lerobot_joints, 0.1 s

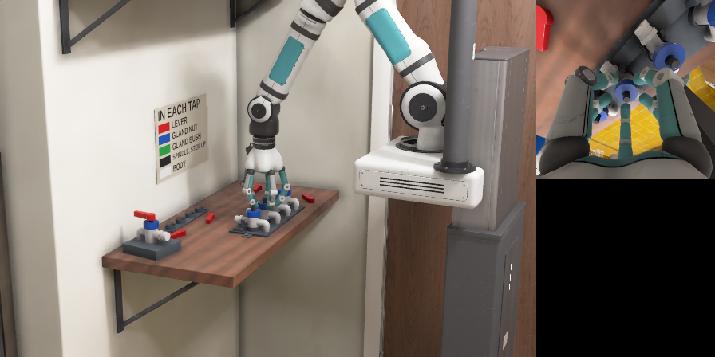R joints -6 27 125 -1 29 -170, 481 42 62, 0 -1 -100, -100 6 0, 46, tips 0 -31 146, 29 -10 147, 18 25 146, -18 25 146, -29 -10 146. Torso joints 705. Base. Camera -485 1873 666, 45 -86 -25, -89 -46 0
{"j1.pos": -5.8, "j2.pos": 26.6, "j3.pos": 124.7, "j4.pos": -0.7, "j5.pos": 28.5, "j6.pos": -170.2, "grip.pos": 29, "thumb_x.pos": 0.0, "thumb_y.pos": -30.9, "thumb_z.pos": 146.5, "index_x.pos": 29.4, "index_y.pos": -9.5, "index_z.pos": 146.5, "middle_x.pos": 18.0, "middle_y.pos": 25.4, "middle_z.pos": 146.2, "ring_x.pos": -18.3, "ring_y.pos": 24.9, "ring_z.pos": 146.3, "little_x.pos": -29.0, "little_y.pos": -9.8, "little_z.pos": 146.3, "t1.pos": 704.9, "forward.pos": 0.0, "left.pos": 0.0, "turn_left.pos": 0.0}

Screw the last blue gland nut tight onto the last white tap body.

{"j1.pos": -5.8, "j2.pos": 26.7, "j3.pos": 124.7, "j4.pos": -0.9, "j5.pos": 28.5, "j6.pos": -170.1, "grip.pos": 29, "thumb_x.pos": 0.0, "thumb_y.pos": -31.0, "thumb_z.pos": 146.5, "index_x.pos": 29.4, "index_y.pos": -9.4, "index_z.pos": 146.4, "middle_x.pos": 18.0, "middle_y.pos": 25.3, "middle_z.pos": 146.1, "ring_x.pos": -18.2, "ring_y.pos": 24.8, "ring_z.pos": 146.4, "little_x.pos": -29.4, "little_y.pos": -10.0, "little_z.pos": 146.3, "t1.pos": 704.9, "forward.pos": 0.0, "left.pos": 0.0, "turn_left.pos": 0.0}
